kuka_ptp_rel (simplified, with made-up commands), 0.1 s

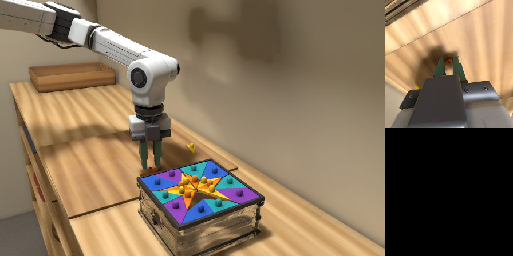R joints -45 81 108 103 -76 -75 41, 736 -59 47, 0 0 -100, -97 23 0, 22. Torso joints 439. Base. Camera 422 -757 440, 49 79 -37, 85 -52 2

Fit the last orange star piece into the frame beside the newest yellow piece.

PTP_REL {A1 0.12, A2 -0.38, A3 0.24, A4 -0.33, A5 0.36, A6 0.20, A7 0.06}
